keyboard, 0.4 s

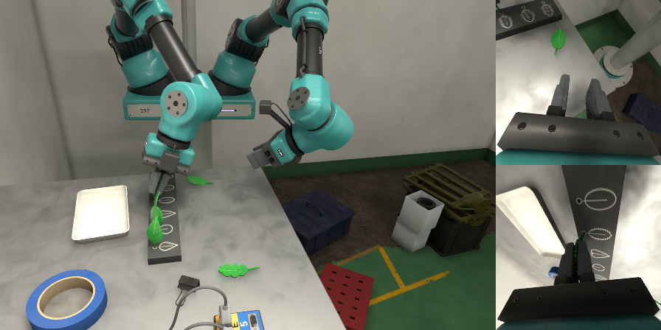R -172 443 651, -34 92 -20, 90 38 20, 5. L 45 421 756, -72 61 33, 41 0 91, 28. Camera 504, 3 51 86, 100 -5 0

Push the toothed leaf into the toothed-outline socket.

R> f6 w1 x4
